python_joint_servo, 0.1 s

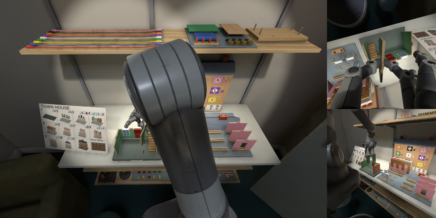R joints -38 19 -39 118 17 52 -91, 539 71 252, 10 16 -98, 54 82 19, 0, tips 0 -12 175, 30 94 177, 0 11 177, -30 95 176. Torso joints 777. Base. Camera 18 132 890, 68 -21 -70, -30 -96 0
arm.servo_j([-0.660, 0.331, -0.684, 2.062, 0.290, 0.914, -1.592])
arm.gripper.move(0.000)
arm.move_thumb(0.000, -0.012, 0.175)
arm.move_index(0.030, 0.094, 0.177)
arm.move_middle(0.000, 0.011, 0.177)
arm.move_ring(-0.030, 0.095, 0.176)
torso.move(0.777)
base.move(0.000, 0.000, 0.000)

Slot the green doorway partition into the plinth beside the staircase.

arm.servo_j([-0.642, 0.440, -0.624, 2.034, 0.379, 0.866, -1.729])
arm.move_thumb(0.000, 0.009, 0.164)
arm.move_middle(0.000, -0.022, 0.158)
